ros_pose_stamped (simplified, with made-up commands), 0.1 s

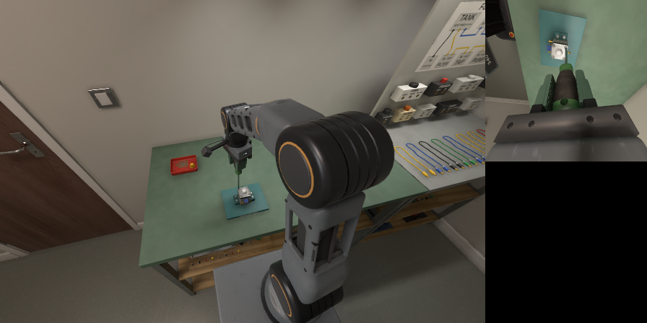R 446 49 234, 0 0 -100, 94 34 0, 31. Base. Head -15 47. Camera 17 146 714, 66 -18 -73, -26 -97 0
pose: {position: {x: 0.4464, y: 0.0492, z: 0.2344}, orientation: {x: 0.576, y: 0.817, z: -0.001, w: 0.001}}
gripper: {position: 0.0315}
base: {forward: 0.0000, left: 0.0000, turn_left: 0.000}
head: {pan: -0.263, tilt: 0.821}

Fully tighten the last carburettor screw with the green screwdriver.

pose: {position: {x: 0.4449, y: 0.0480, z: 0.2342}, orientation: {x: 0.353, y: 0.936, z: -0.001, w: 0.001}}
gripper: {position: 0.0238}
